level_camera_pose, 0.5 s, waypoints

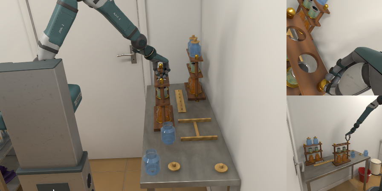R 50 519 1292, 0 100 0, 90 0 44, 5, tips 15 36 124, 23 57 125, 7 57 125. Base. Camera 847, -4 43 90, 100 9 0
R512630573500600500590500544005t500500500i500500500m500500500 B500500500

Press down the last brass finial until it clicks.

R512634573500600500590500544000t500506499i500496499m500497499
